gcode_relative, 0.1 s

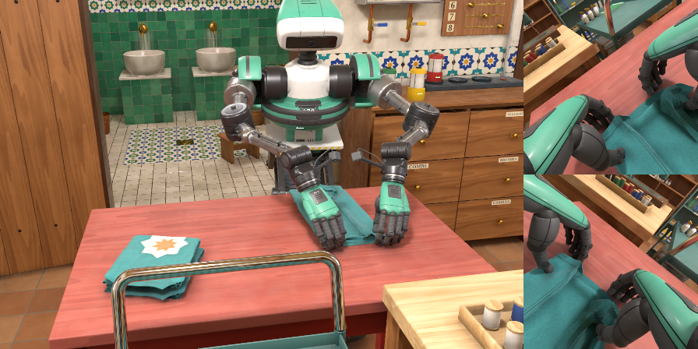R 722 -10 18, -10 16 -98, 92 38 -3, 51, tips 15 14 124, 21 80 125, 4 80 125, -13 81 122, -28 83 109. L 716 112 18, -4 -19 -98, -100 6 3, 45, tips 15 -17 124, 21 -77 125, 4 -77 125, -13 -78 122, -28 -80 110. Base. Camera 1882 -222 644, -93 3 -36, 4 100 -1

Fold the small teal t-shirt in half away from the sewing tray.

T1 G91 G1 X0.0 Y-0.4 Z-1.8 A0.0 B0.0 C0.0 S49.0
T1 M100 (thumb) 0.1 3.2 0.0
T1 M100 (index) 0.0 -1.2 0.0
T1 M100 (middle) 0.0 -1.2 -0.1
T1 M100 (ring) 0.0 -5.2 0.0
T1 M100 (little) -0.1 -5.1 0.0
T2 G91 G1 X-0.6 Y-0.1 Z-1.7 A0.0 B0.0 C0.0 S43.0
T2 M100 (thumb) -0.3 -2.8 0.0
T2 M100 (index) 0.0 1.1 0.0
T2 M100 (middle) 0.1 1.5 -0.4
T2 M100 (ring) 0.0 5.2 0.0
T2 M100 (little) -0.1 3.4 0.0
